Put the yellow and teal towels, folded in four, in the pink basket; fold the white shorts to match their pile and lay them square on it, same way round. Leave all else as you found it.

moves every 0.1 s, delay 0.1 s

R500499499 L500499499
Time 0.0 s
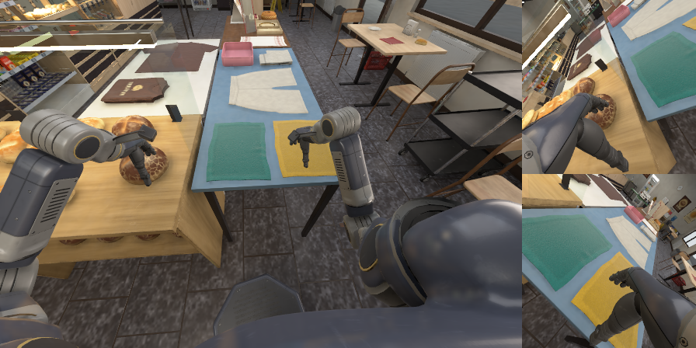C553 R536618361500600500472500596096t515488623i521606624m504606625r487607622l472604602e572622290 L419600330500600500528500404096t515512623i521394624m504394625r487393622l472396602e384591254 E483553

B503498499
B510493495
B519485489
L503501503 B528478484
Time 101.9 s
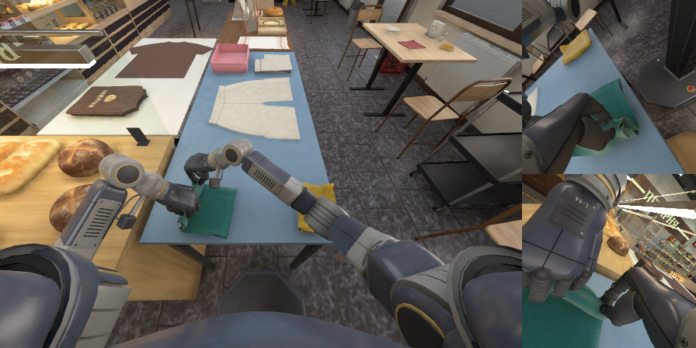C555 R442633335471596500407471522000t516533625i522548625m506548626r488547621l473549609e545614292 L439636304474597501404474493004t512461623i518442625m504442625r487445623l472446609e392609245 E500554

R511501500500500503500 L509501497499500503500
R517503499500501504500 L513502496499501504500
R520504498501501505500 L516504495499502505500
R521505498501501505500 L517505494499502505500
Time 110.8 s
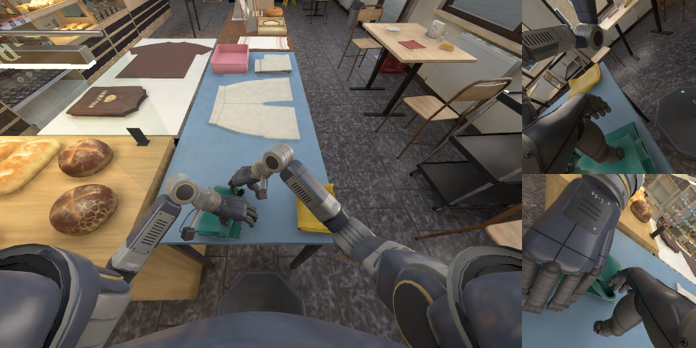C555 R488644329505600500403505522070t515504625i521589626m504589625r488590621l473592608e564624279 L484645300505600499400505502070t515496624i521411626m504411625r487410621l473408608e410624249 E500554

R514500499 L514499499
R512499499 L513499499
R510499498 L510499499
R508500498 L508499499
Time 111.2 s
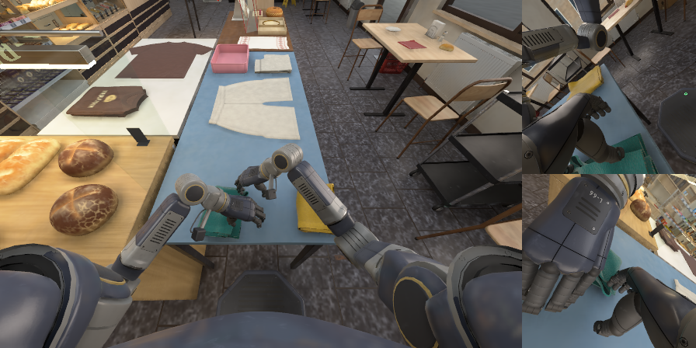C555 R494644329505600500403505522070t515504625i521589626m504589625r488590621l473592608e566625276 L489645299505600499400505501070t515496624i521411626m504411625r487410621l473408608e412625252 E500554

R506499499 L506500499
L503500499
hold
R500500499
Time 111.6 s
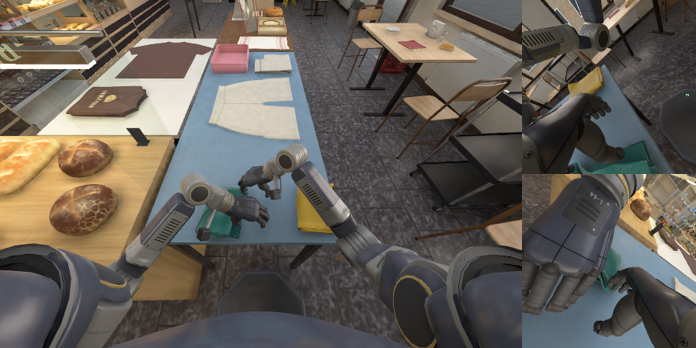C555 R496644328505600499403505522070t515504625i521589626m504589625r488590621l473592608e566625275 L491645299505600499400505501070t515496624i521411626m504411625r487410621l473408608e413625253 E500554

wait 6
L499500498
hold
hold
hold
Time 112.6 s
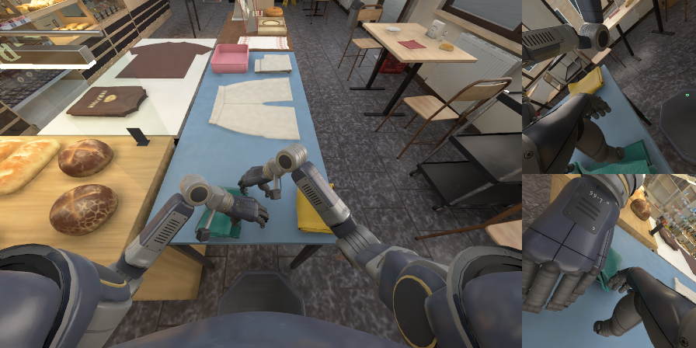C555 R496644328505600499403505522070t515504625i521589626m504589625r488590621l473592608e566625275 L491645299505600500400505501070t515496624i521411626m504411625r487410621l473408608e413625253 E500554

R504493502 L503491498
R509486504 L505482497
R515482504 L503477497
R518481502499499500500 L499475498501500500500
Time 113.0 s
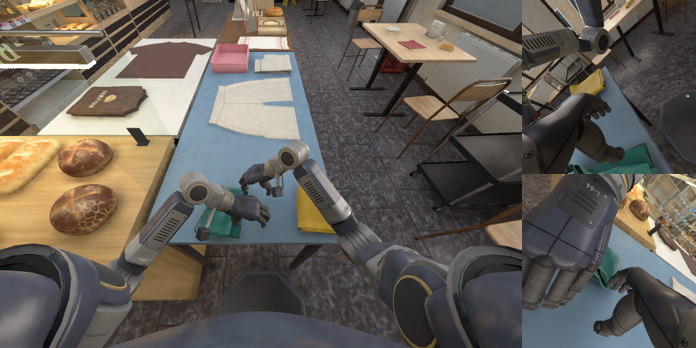C555 R499640330505600500403505522070t515504625i521589626m504589625r488590621l473592608e568624277 L492640298505600500400505501070t515496624i521411626m504411625r487410621l473408608e413624257 E500554

R520481500 L489476500
R520482497 L479479502500501499500
R520484495500499499500 L470482503e484491497
R520486494 L464484503500501498500e482491492
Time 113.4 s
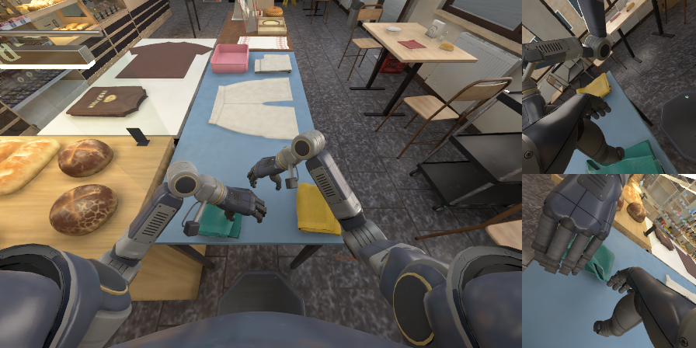C555 R507632330505600499402505521070t515504625i521589626m504589625r488590621l473592608e571622278 L485630299506600500400506502070t515496624i521411626m504411625r487410621l473408608e408621259 E500554

R520488494500499498500e511496502 L460487505500502498500e484492488
R519490493499498498500 L459490506499502498500
R519492493499498498500 L462494505499502498500
R520494493500498498500 L465498506500501498500
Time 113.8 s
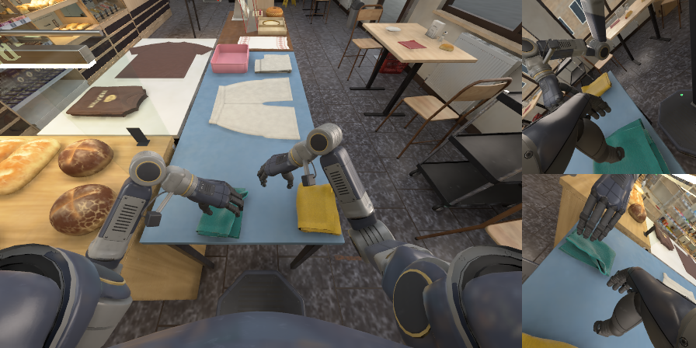C555 R515628327507600499402507519070t515504625i521589626m504589625r488590621l473592608e574621278 L470625302510600500401510504070t515496624i521411626m504411625r487410621l473408608e403618254 E500554

R519494491500498498500 L467500507500501499500e482487491
R518495490499498499500e511498496 L467500507500502499500e477481493
R518496489499497498500e517495496 L467500508500502498500e477479494
R518497488500497498500e519494495 L468500509499502498500e481481496
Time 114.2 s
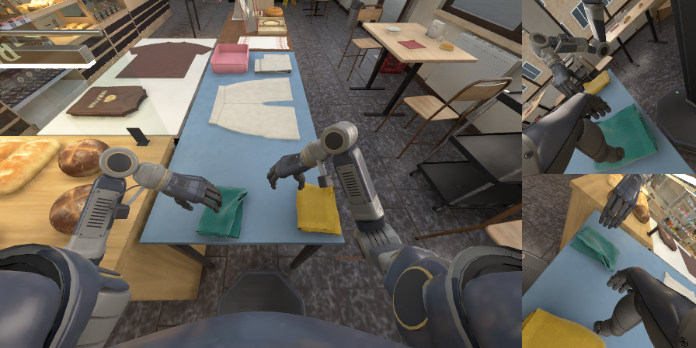C555 R524625324510600499402510516070t515504625i521589626m504589625r488590621l473592608e578621276 L455624305513599500401513507070t515496624i521411626m504411625r487410621l473408608e396614250 E500554

R516497488500497498500e518494494 L470500508499502498500e488486499
R514498489499497498500e517494495 L474499507500502498500e489487499
R511499491499497499500e514495496 L481499506e489487500
R507500494e510496497 L487500504500500499500e491489501
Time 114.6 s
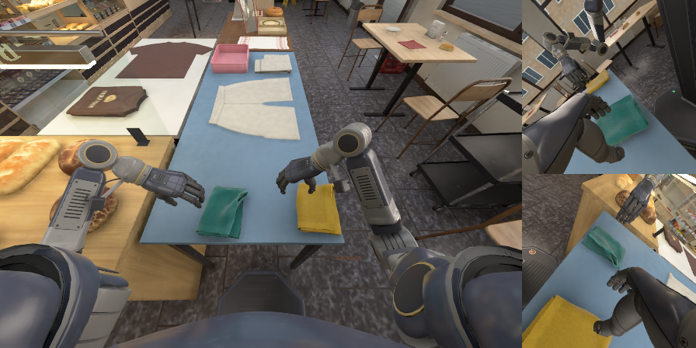C555 R531624319513599499402513512070t515504625i521589626m504589625r488590621l473592608e586619274 L441624309517599499402517510070t515496624i521411626m504411625r487410621l473408608e390607248 E500554

R504500497 L494500501
L499499499
hold
hold
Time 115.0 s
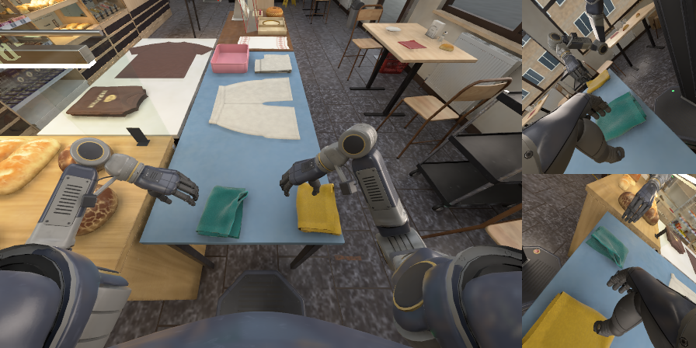C555 R533624318513599498401513510070t515504625i521589626m504589625r488590621l473592608e589618272 L438624310518598499402518510070t515496624i521411626m504411625r487410621l473408608e387604248 E500554

R500499499
hold
R501500499t500502500i500497500m500496501r500495500l500496501 L501500499t500496500i500503500m500504500r500505500l500506501
R503503498500500499500t500503500m500495501l500495501 L506503501500501500500t500495500i500504500m500505500l500507501
R505506497500499498500i500497500m500495500r500495500l500495501e507498496 L512506502m500505500r500505500
R507509497t500503500i500496500l499500499e512496492 L518510503500501499500t500496500i500504500m500504500r500504500
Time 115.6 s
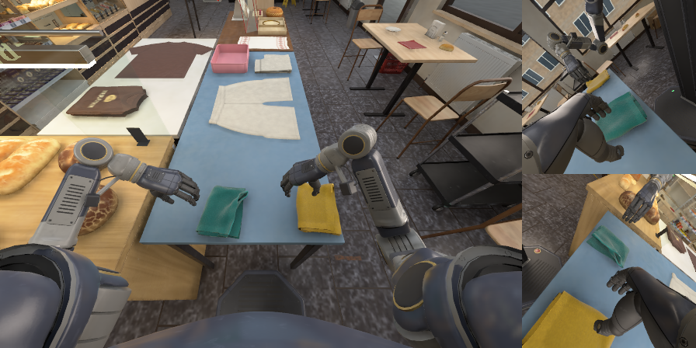C555 R534626317515599498402515510064t515507625i521587626m504585626r488585621l473584611e590617272 L440626311517598498402518510062t515492624i521414626m504415625r487415621l473415609e388604249 E500554

R510513496501499498500t500503500l499502499e514496489 L521513504500502498500t500496500i500504500m500503500
R509516496t500499500i500501500l499503498e512498488 L520516504500502498500t500492500
R508516497500500499500t500506500i500498500m500497500l499503498e506501488 L518517503500501498500t500498500
R506517497500499499500t500502500i500499500m500499500l499505498 L514517502500501499500t500493500i500504500m500503500
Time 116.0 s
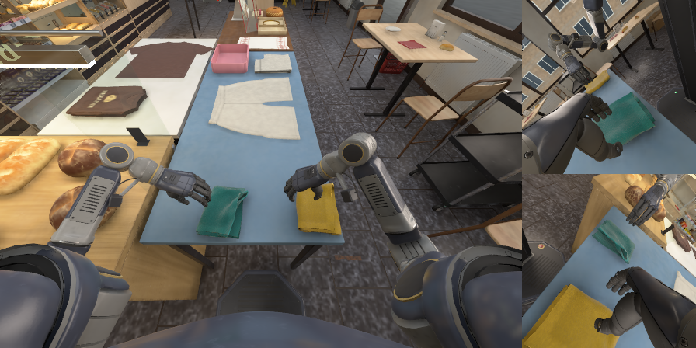C555 R537632316517599499402517509061t515508625i521585626m504583625r488584621l473582611e594617266 L449633313520598497403520513053t515486624i521418626m504418625r487417621l473415609e392608252 E500554

R504518497500499499500t500506500i500496500m500499500l499504498 L510518502500501499500t500502500i500501500m500501500
R503519498t500499500i500500499m500501500l500503499 L506519501m500499500
R502520499l499503499 L503519500t500504500m500499500
R501519499i500501500 L501519499i500499500m500499500
